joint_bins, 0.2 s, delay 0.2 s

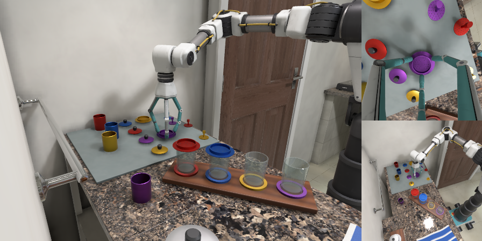R joints 101 78 -119 105 86 -72 -93, 473 -518 936, 0 -1 -100, -51 86 -1, 63, tips 0 -36 199, 33 20 199, -34 19 199. Torso joints 452. Base. Camera 929 217 1310, -54 -76 -35, -81 58 1

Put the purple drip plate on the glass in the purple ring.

131 129 130 132 129 123 130 69 128 128 128 128 128 128 128 128 128 128 128 128 128
